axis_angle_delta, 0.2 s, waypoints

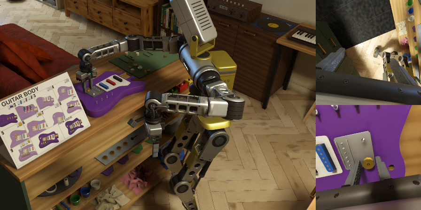R 589 -262 67, 0 0 -100, 79 62 0, 35. L 379 432 236, 0 0 -100, 0 -100 0, 110. Base. Camera 633 1447 1189, -21 -78 -59, -97 23 4

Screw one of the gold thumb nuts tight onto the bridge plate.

right position: 0.0 0.0 0.0; rotation: -0.01 0.10 -0.99 0.8; gripper: 0.0
left position: -0.1 0.0 0.0
base: 0.0 0.0 0.0
